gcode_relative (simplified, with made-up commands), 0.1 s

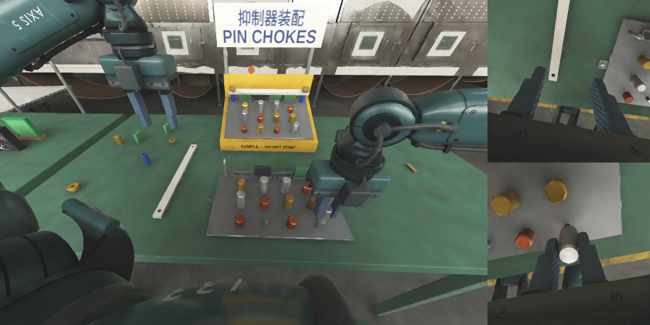R 355 -50 919, 0 0 -100, 36 -93 0, 21. L 339 328 1058, 0 1 -100, 29 -96 -1, 51. Base. Head 23 40. Camera 108 33 1217, 71 30 -64, 39 -92 0

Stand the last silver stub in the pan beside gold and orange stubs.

T1 G91 G1 X0.0 Y0.0 Z0.0 A0.0 B0.0 C0.0 S0.3
